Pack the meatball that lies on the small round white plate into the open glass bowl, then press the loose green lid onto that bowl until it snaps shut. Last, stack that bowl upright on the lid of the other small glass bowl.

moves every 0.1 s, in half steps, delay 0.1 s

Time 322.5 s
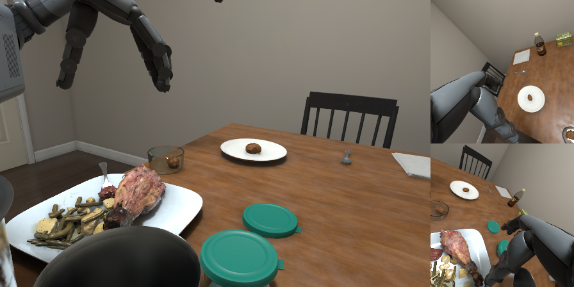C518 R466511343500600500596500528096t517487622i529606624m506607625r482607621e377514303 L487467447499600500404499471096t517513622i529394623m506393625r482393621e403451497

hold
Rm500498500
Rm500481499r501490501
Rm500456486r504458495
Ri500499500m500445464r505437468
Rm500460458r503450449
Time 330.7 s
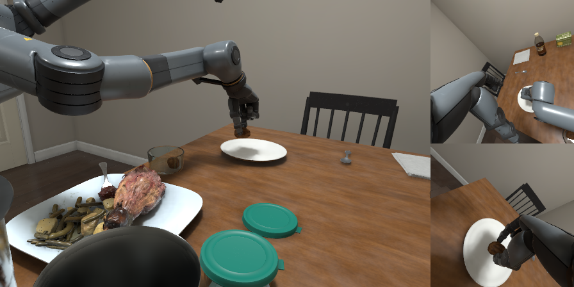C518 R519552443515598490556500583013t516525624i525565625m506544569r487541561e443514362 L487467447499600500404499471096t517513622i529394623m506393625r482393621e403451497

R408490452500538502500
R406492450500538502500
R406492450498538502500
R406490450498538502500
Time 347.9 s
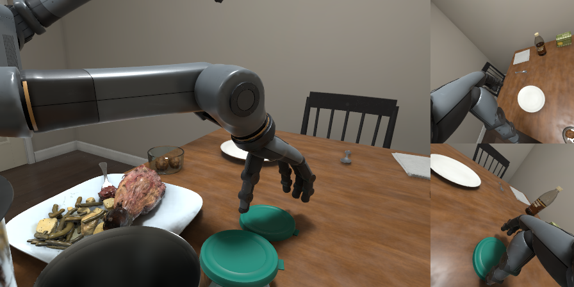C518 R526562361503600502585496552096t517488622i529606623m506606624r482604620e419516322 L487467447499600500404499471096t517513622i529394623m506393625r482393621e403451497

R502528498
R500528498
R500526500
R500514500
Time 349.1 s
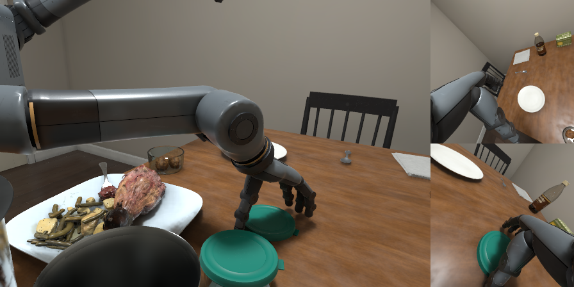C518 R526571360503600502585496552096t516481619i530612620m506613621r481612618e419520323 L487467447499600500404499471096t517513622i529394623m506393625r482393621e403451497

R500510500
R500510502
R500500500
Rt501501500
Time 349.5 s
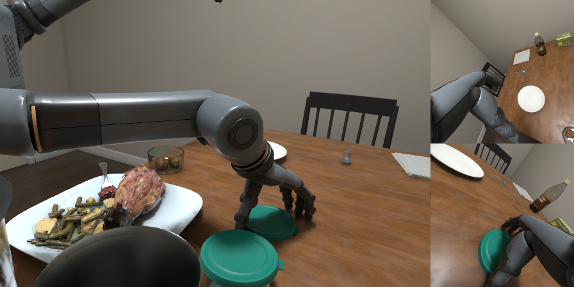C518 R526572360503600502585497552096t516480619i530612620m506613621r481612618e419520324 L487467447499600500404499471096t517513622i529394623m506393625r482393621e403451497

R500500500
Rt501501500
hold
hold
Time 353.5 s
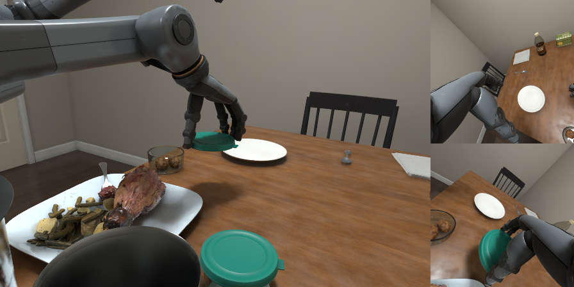C518 R496542389502600502574497567095t517490623i529601625m506602624r483595621e411507313 L487467447499600500404499471096t517513622i529394623m506393625r482393621e403451497

R430504567500490500500
R437504560502490502500
R453502546
R467500532500498500500t499507502m500495501
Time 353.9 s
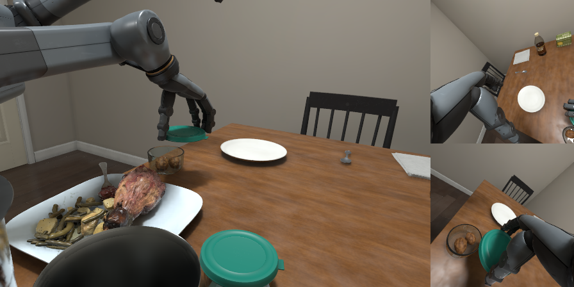C518 R481543403502600502569497572095t517490623i529601625m506602624r483595621e410509313 L487467447499600500404499471096t517513622i529394623m506393625r482393621e403451497

R484500516500498500500
R495500505
hold
hold
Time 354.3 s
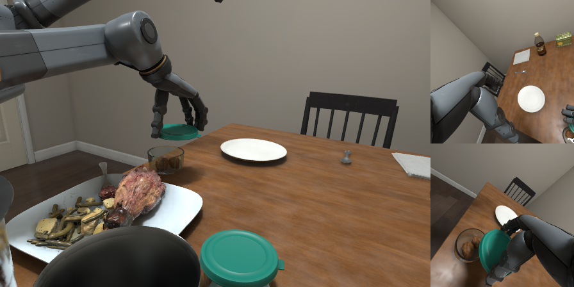C518 R478543406502600502569497573096t516489623i529601625m506602624r483595621e411510314 L487467447499600500404499471096t517513622i529394623m506393625r482393621e403451497

hold
hold
hold
R489514521496500501500
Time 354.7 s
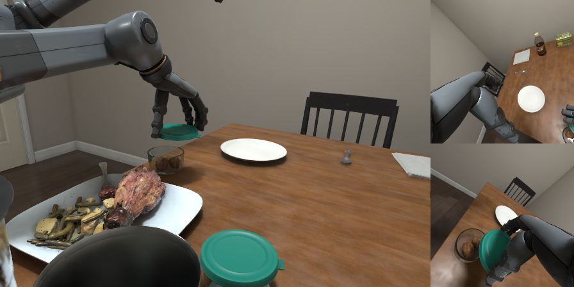C518 R478543406502600502569497573096t516489623i529601625m506602624r483595621e411510314 L487467447499600500404499471096t517513622i529394623m506393625r482393621e403451497

R478528543491500505500
R472540557489500506500
R472548557489500506500t501507502i500497501
R480548540491500505500
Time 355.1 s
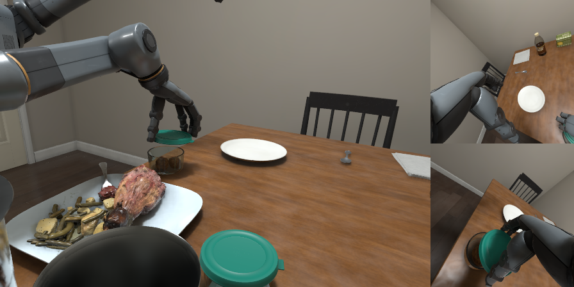C518 R473550416498600496569504573096t516489623i529601625m506602625r483595621e416514319 L487467447499600500404499471096t517513622i529394623m506393625r482393621e403451497

R489540517
R495526503
R498514502
R500510500
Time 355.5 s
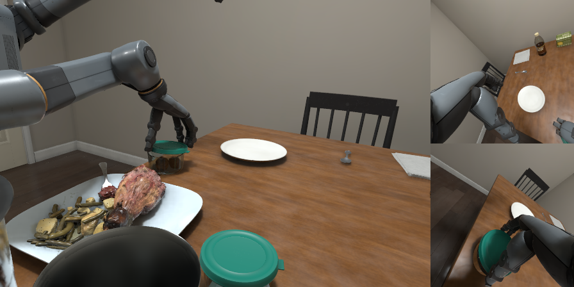C518 R471558419497600493569507572096t517489623i529601625m506602625r483595621e419520323 L487467447499600500404499471096t517513622i529394623m506393625r482393621e403451497

R500508500
R498504498
R497502495
R495500493
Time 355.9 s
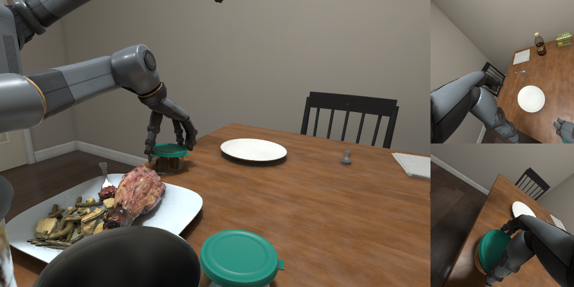C518 R471559419497600493569507572096t517489623i529601625m506602625r483595621e418521323 L488467447499600500404499471096t517513622i529394623m506393625r482393621e403451497

R495498493
R495502495505500497500
R496504497507500493500
R498504498509500491500
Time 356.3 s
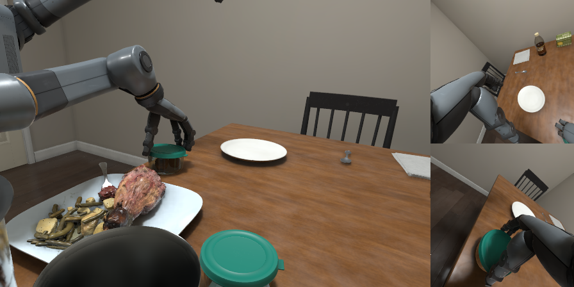C518 R470560418498600495569504572096t517490623i529601625m506602625r483595621e416520321 L488467447499600500404499471096t517513622i529394623m506393625r482393621e403451497

R498506498509500491500
R496508497
R498512500502500498500
R500514500
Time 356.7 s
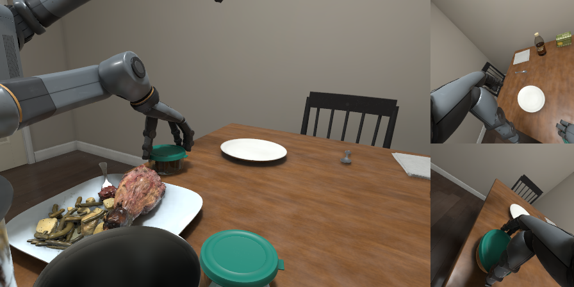C518 R470561418504600501569497572096t517490623i529602625m506602625r483595621e412521319 L487467447499600500404499471096t517513622i529394623m506393625r482393621e403451497

R500518500
hold
R500514498
hold
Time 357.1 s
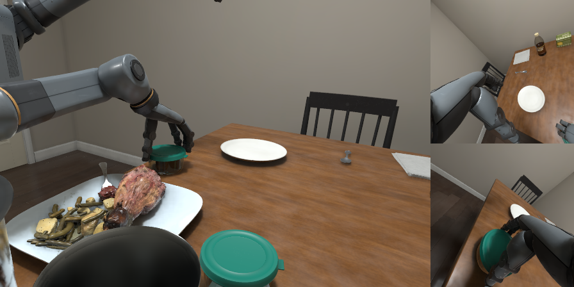C518 R470562418504600501569496573096t516488622i529601625m506601624r483595621e412522319 L487467447499600500404499471096t517513622i529394623m506393625r482393621e403451497

hold
Rt501512503i500496501
R500518498t501522504i500490502m500492500
R500524498t501534504i499483503m500488500
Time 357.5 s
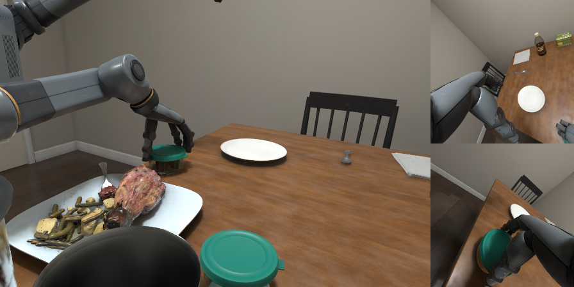C518 R470562418504600501569496573096t517489622i529601625m506602624r483595621e412522319 L487467447499600500404499471096t517513622i529394623m506393625r482393621e403451497

R500528498t502536504i499482503
R500532498t501535504i499481503
R502534498i499481503m500488501
R502536498i499481503
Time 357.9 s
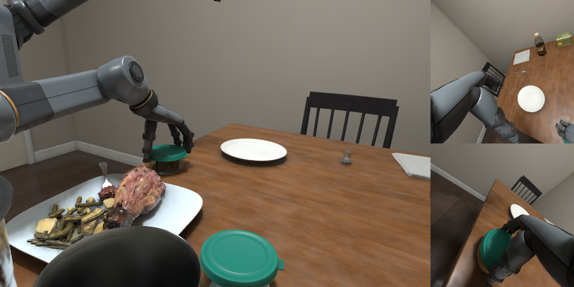C518 R470562418505600501569496572094t515490623i528600625m506601624r483595621e411523319 L487466447500600500404500471096t517513622i529394623m506393625r482393621e403451497

R503536496
hold
R503538496
hold
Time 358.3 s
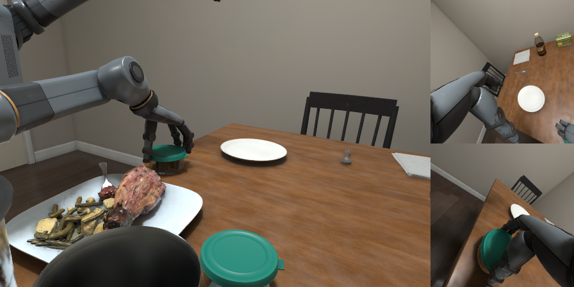C518 R470562418505600501569496572095t515489622i528600625m506601624r483595621e412523319 L486466447500600500404500471096t517513622i529394623m506393625r482393621e403451497

hold
R504502501t502533505i499483503m500489501
R502498500t502532505i499484503
R502484500t502529504i499484503m500489501r500496500
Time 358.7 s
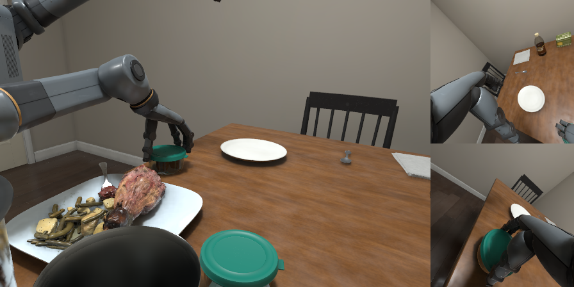C518 R470562418504600500569497572095t515490623i529601625m506602624r483595621e412522319 L487467447500600500404499471096t517513622i529394623m506393625r482393621e403451497

R498460498t502529505i499485503r500497500
R501426496500506498500t502527504r500497500
R503408490500512500500i499484503r500497500
R512406471500518500500
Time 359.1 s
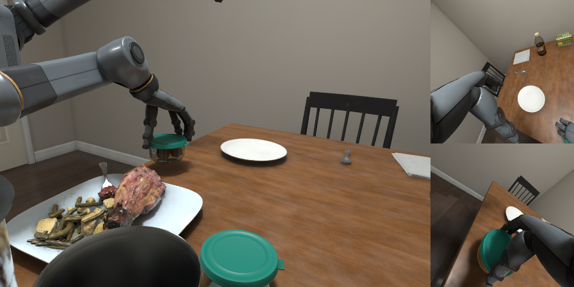C518 R470551417504600501571497570095t515490623i529601625m506602625r483595621e413519319 L487467447499600500404499471096t517513622i529394623m506393625r482393621e403451497

R522416449500520500500t501526504m500489500
R531438426500520500500
R537462410500522500500r500498500
R540484405498522500500t501526504
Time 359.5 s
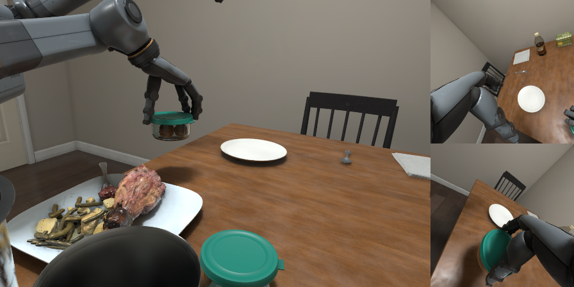C518 R476535404504600500581497559095t515490623i529601625m506602624r483594621e411508314 L488467447499600500404499471096t517513622i529394623m506393625r482393621e403451497

R542496405498522500500
R542500403500522500500
R541502401500520500500
R541502401498520500500
